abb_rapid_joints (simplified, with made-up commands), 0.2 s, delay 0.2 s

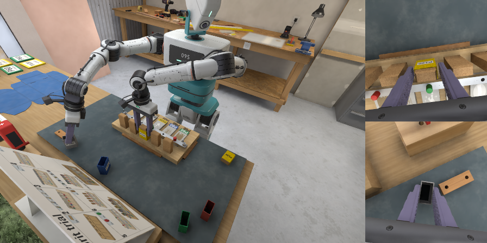R joints 94 16 -107 45 84 -72 66, 706 -242 911, 31 -21 -93, -55 -83 0, 27. L joints 111 6 -117 77 118 -73 61, 492 7 935, -1 0 -100, -1 -100 0, 55. Torso joints 346. Base. Camera 923 427 1512, -67 -35 -65, -52 85 8
T_ROB_R: MoveAbsJ [94.3,15.9,-106.8,44.9,83.8,-72.2,65.6], v10, fine, tool0;
T_ROB_R: g_MoveTo 26.7;
T_ROB_L: MoveAbsJ [111.0,5.9,-116.6,77.1,117.6,-72.9,61.5], v10, fine, tool0;
T_ROB_L: g_MoveTo 54.6;
Set_torso [346.5];
Set_base [0.0,0.0,0.0];

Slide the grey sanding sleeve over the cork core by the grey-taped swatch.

T_ROB_R: MoveAbsJ [94.7,16.0,-106.7,45.3,83.9,-72.5,65.8], v10, fine, tool0;
T_ROB_R: g_MoveTo 22.9;
T_ROB_L: MoveAbsJ [115.5,6.5,-114.5,75.8,121.1,-77.6,59.8], v200, fine, tool0;
Set_torso [345.3];
Set_base [-0.1,0.0,0.0];
